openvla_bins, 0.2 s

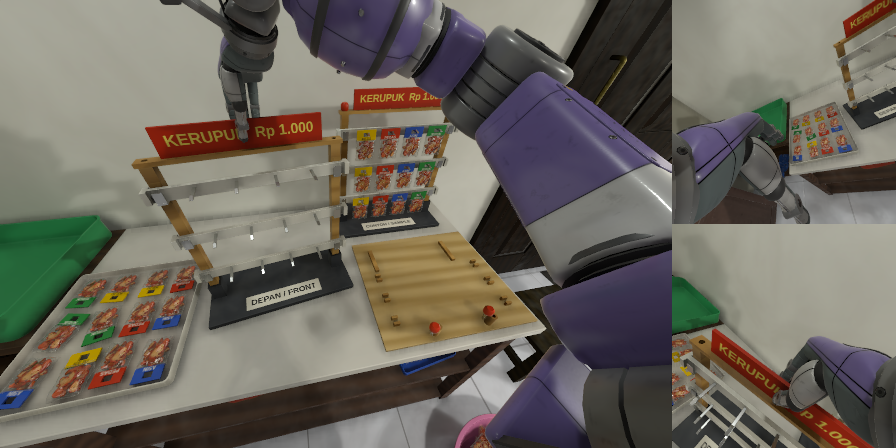R -165 -163 391, -13 79 60, -47 -58 66, 4, tips 15 35 125, 21 55 127, 4 53 125, -13 50 123. L -426 136 47, 0 77 64, 53 54 -65, 96, tips 15 12 123, 21 -106 124, 4 -106 125, -13 -107 122. Base. Head -32 40. Camera 1275, 0 -77 -64

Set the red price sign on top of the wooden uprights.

128 129 128 128 128 128 18 128 126 128 128 129 128 128 130 128 128 130 128 128 128 128 128 128 128 255 128 128 128 128 128 128 128 128 128 128 128 128 128 128 128 128 128
